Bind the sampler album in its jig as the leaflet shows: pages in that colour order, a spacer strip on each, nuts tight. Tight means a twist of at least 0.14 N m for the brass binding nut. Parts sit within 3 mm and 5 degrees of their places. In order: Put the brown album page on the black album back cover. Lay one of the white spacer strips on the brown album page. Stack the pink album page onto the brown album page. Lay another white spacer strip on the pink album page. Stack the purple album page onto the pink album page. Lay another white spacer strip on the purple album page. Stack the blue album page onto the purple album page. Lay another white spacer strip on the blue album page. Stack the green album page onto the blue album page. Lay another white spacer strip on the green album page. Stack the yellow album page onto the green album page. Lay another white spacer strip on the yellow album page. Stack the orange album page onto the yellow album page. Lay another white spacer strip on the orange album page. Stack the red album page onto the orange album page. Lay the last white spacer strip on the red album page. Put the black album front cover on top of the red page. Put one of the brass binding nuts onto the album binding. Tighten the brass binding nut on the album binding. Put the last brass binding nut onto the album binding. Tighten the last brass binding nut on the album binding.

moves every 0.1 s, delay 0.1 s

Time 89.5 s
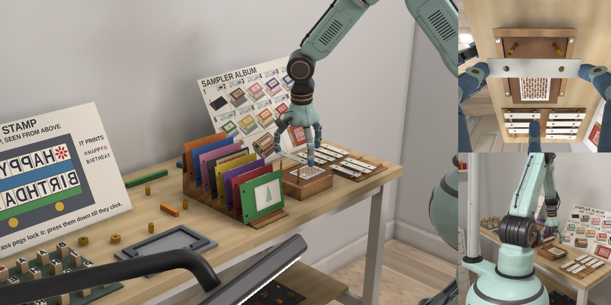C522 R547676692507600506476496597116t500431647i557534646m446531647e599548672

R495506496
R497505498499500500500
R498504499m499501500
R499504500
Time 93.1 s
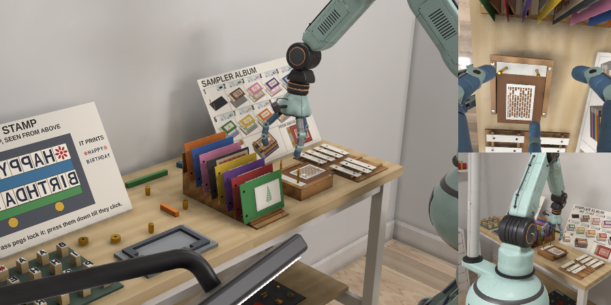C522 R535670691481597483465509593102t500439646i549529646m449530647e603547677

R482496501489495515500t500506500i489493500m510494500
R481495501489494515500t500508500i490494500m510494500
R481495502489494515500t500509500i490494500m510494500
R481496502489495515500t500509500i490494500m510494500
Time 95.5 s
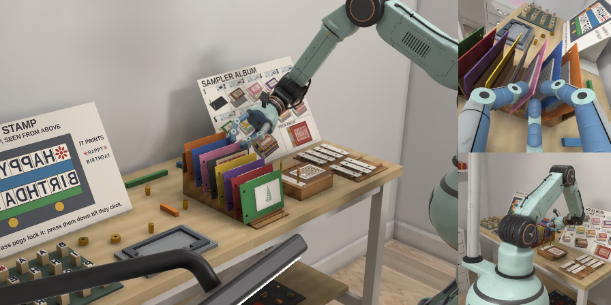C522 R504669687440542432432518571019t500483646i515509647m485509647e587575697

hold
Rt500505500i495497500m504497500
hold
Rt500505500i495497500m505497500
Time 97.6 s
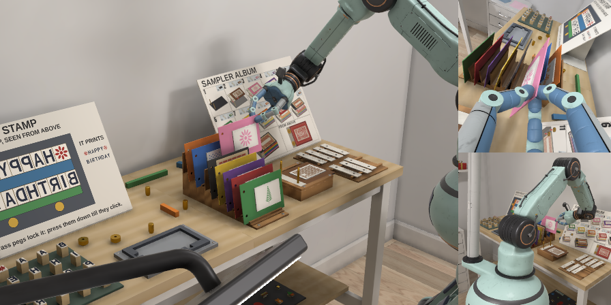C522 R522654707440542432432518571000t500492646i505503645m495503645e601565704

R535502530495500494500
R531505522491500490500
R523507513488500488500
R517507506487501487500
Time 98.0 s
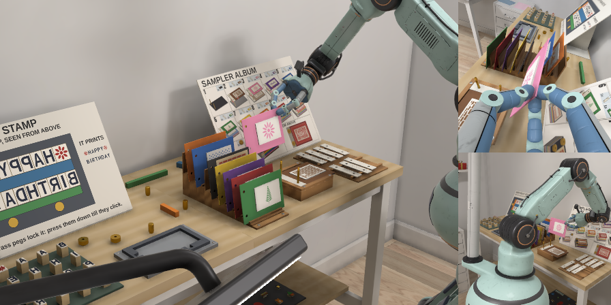C522 R535655717444541428436534569000t500492646i505503645m495503645e606568711

R513506502488501486500
R512506501488500486500t500523483m530484471
R510507500487500486500
R510508499487501486500t500500502i498499501m501500502
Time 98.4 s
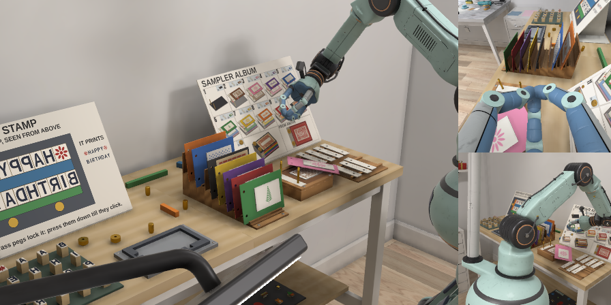C522 R541658717452537421447560560000t500494644i505502645m495503645e605573715

R510508499488501487500
R511509499487501487500
R511511500487501486500t500506497i490495495m509495495
R511511500488501486500t500511494i485492490m515492490
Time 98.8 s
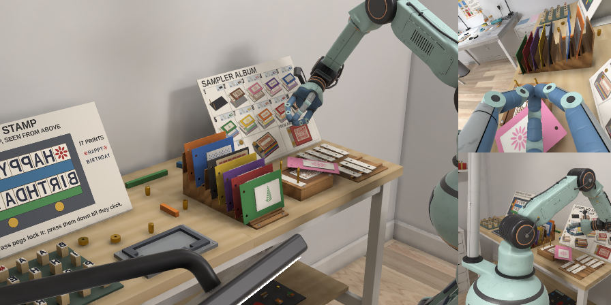C522 R546662717457531415462580547000t500492647i507503648m494504648e605580719

R508508500492500491500t500504498i493496496m507496496
R503503500497500497500m506497497
hold
hold
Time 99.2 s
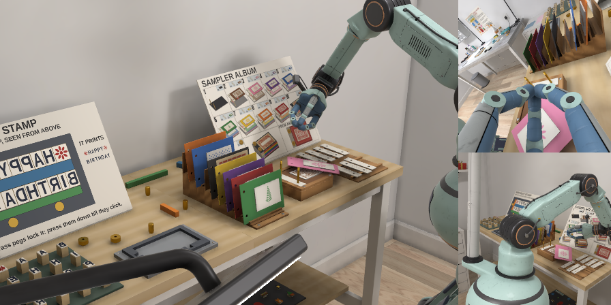C522 R548664717460528413469586541000t500492647i506503648m494503647e604582720

R500500500m506496497
hold
R502500499501500498500t500498500i500500499m500500499
R506500498504501494500t500471506i524514505m476514505
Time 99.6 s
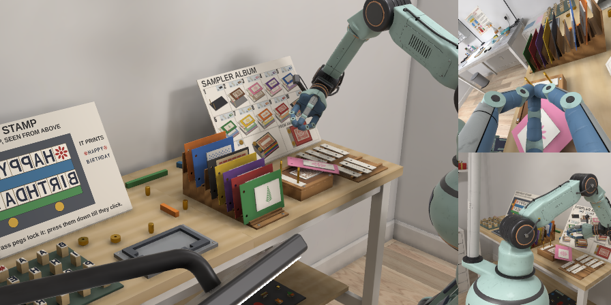C522 R548664716460529413471586542000t500491647i507503648m494503648e605582720

R510500496507502491500t500445503i546527503m453527503
R513500495509503489500t500440498i550529500m450529500
R513501495509503488500t500460494i540523494m460523494
R512502495510503488500i522513494
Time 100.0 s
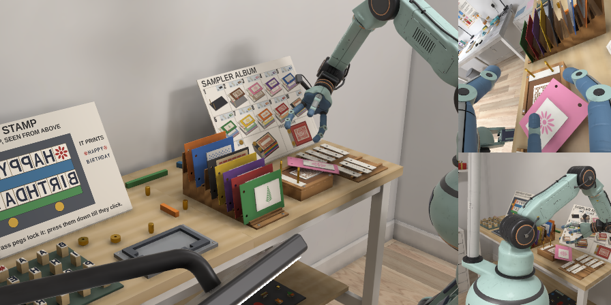C522 R554664715462545419486584553116t500430649i556532650m444532650e608571715

R512503495510504488500t500494498
R512503495510504488500
R511505496510504488500
R510506496510505488500
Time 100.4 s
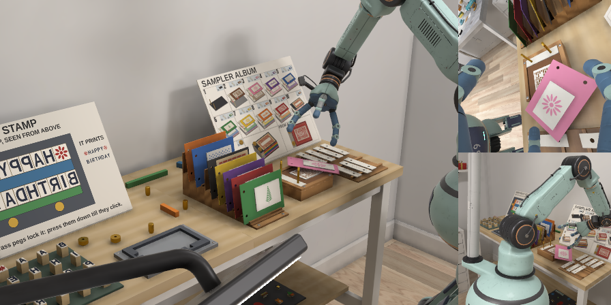C522 R559667713467563430504576565136t500424647i566538647m434537647e610562708

R510506496510505489500
R510507496510505490500
R509509496510505489500
R508510496510506489500
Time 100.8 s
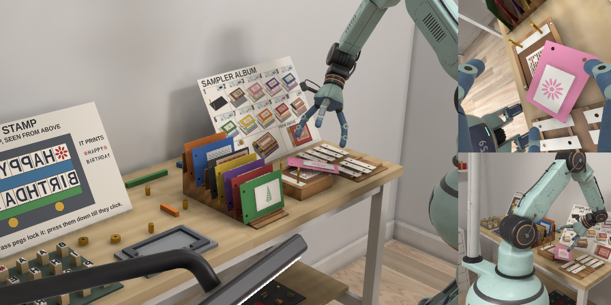C522 R563671712473577442522563574136t500423647i566538646m434538646e612555702

R506510496511506490500
R506510496511506491500
R506511497511507491500
R505512497511507491500
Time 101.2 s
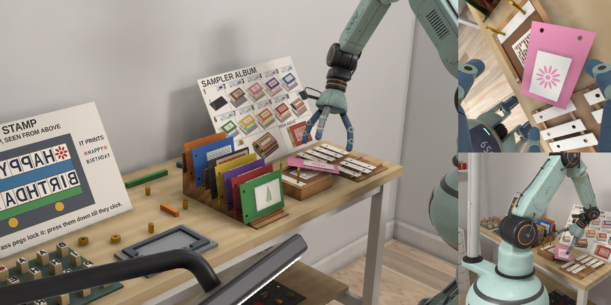C522 R567676710481590460540544581136t500423647i566538646m434538646e612550695

R504512497511507491500
R503512498511507491500
R503512498511507492500
R502511498510506494500
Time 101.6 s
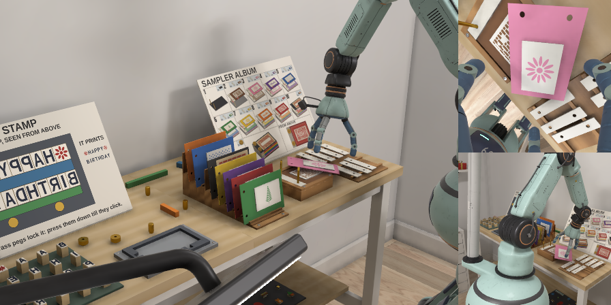C522 R568682710490597477553525581136t500423647i566538646m434538646e610549691

R501508498507505495500
R501505499505503497500
R500503500
hold
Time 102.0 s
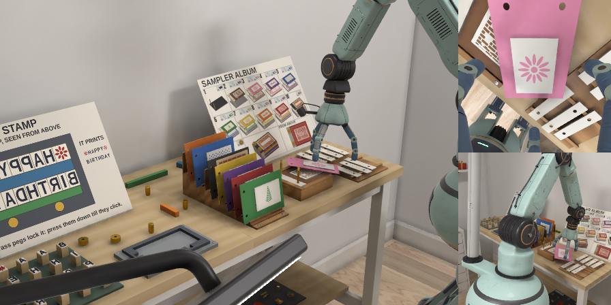C522 R569684710492598483556518581136t500423647i566538646m434538646e609549689

hold
hold
R500507498501500499500t500504501i496498501m504498501
R499513497t500507501i493496502m507496502
R499514496t500503500i497499501m503499501
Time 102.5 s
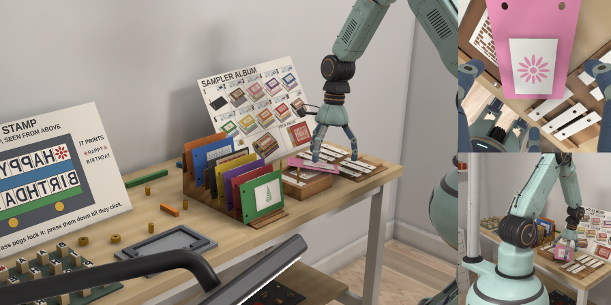C522 R569686709493598484556517581132t500426647i564537647m436537647e607550689

R499512497t500504500i495497501m505498501
R500510498501500499500t500498499i503502499m498502499
R499508499
R499505499500500500500
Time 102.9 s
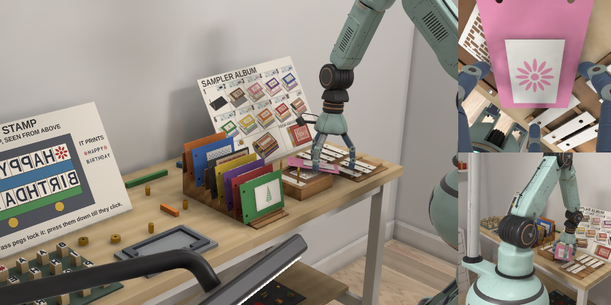C522 R568692708494599485557516581128t500428647i562536647m438536647e604553690

R500502500i501501499
hold
Rt500507500i496498500m503498500
Rt500506500i496497500
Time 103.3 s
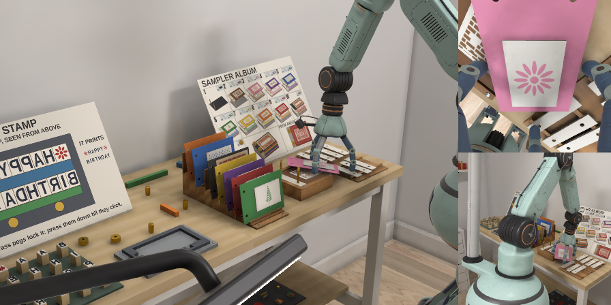C522 R568692708494599485557516581130t500427646i563537647m437537647e604553691

Ri496497500m503498500
Rt500502500i496497500m503498500
Rt500497500i501500500m503498500
Rt500499501i498498501m501499501
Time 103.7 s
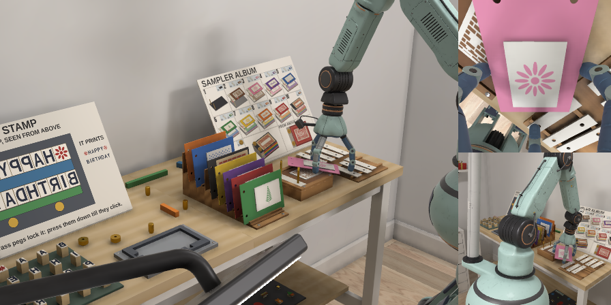C522 R568692708494599485557516581120t500432646i559535646m441534647e604553691

Rt500504501i494496501m505497501
Rt500506501i492495501m505497501
hold
Ri494495501m503498500
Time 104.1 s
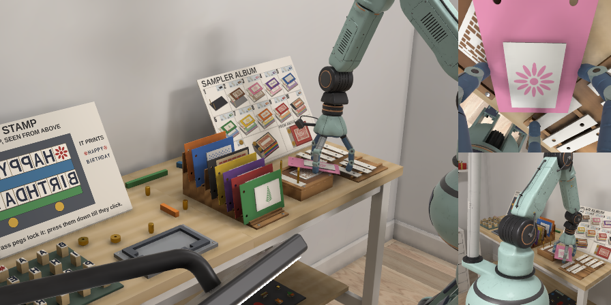C522 R568692708494599485557516581114t500432647i556535647m447530648e604553691

Ri495494501
Rt500505501
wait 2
R500497500
R500493500
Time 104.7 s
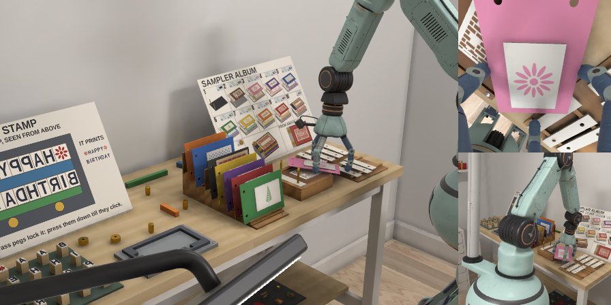C522 R568691708494599485556516581114t500432647i556534647m448530648e604553691

R500487500t500505500i496493501
R500483500500499500500
R499480499502495500500
R499480499503491499500
